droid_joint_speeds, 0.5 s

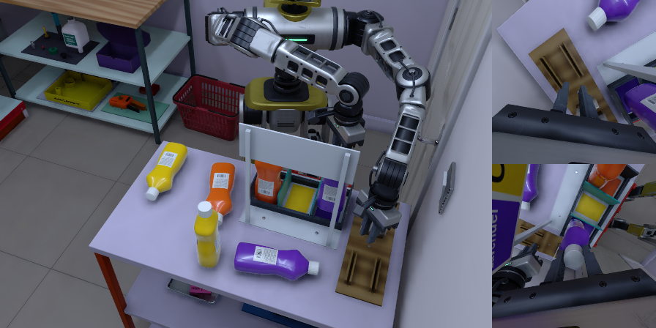R joints 117 -15 -119 52 -47 81 127, 478 101 250, 0 0 -100, -94 -33 0, 33. L joints 91 18 -109 44 -73 70 -41, 627 175 106, 10 -10 -99, -90 -43 -5, 20. Torso joints 479. Base. Camera 1347 -135 1103, -70 0 -72, -1 100 0

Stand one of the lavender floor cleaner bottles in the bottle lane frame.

[-0.12, 0.00, -0.06, 0.09, -0.08, -0.16, 0.05, 0.79, 0.00, 0.00, 0.00, 0.00, 0.00, 0.00, 0.00, 0.82, 0.000, 0.000, 0.000, 0.000]
